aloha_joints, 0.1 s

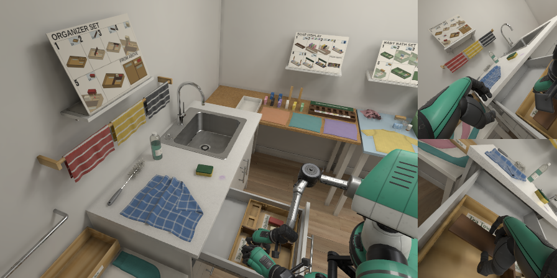R joints 105 8 -101 96 -127 84 -79, 513 91 52, 0 0 -100, 99 -12 0, 27, tips 16 18 107, 16 77 108, 6 45 64, -10 42 57, -22 42 52. L joints 13 73 18 129 75 -48 11, 524 254 241, 44 -22 -87, -78 39 -49, 29, tips 14 -25 124, 23 -69 126, 7 -69 125, -10 -40 67, -22 -39 60. Torso joints 165. Base. Camera 486 764 1164, 31 -74 -59, -92 -40 1
[0.220, 1.270, 0.308, 2.257, 1.313, -0.839, 0.196, 0.30, 0.014, -0.025, 0.124, 0.023, -0.069, 0.126, 0.007, -0.069, 0.125, -0.010, -0.040, 0.067, -0.022, -0.039, 0.060, 1.833, 0.135, -1.769, 1.682, -2.209, 1.470, -1.380, 0.29, 0.016, 0.018, 0.107, 0.016, 0.077, 0.108, 0.006, 0.045, 0.064, -0.010, 0.042, 0.057, -0.022, 0.042, 0.052, 0.165, 0.000, 0.000, 0.000]

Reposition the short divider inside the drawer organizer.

[0.220, 1.270, 0.308, 2.257, 1.313, -0.839, 0.195, 0.30, 0.015, -0.025, 0.124, 0.023, -0.069, 0.126, 0.007, -0.069, 0.125, -0.010, -0.040, 0.067, -0.021, -0.039, 0.059, 1.844, 0.136, -1.758, 1.684, -2.196, 1.480, -1.388, 0.13, 0.016, 0.020, 0.106, 0.017, 0.072, 0.107, 0.006, 0.045, 0.064, -0.010, 0.041, 0.058, -0.021, 0.042, 0.052, 0.165, 0.000, 0.000, 0.000]
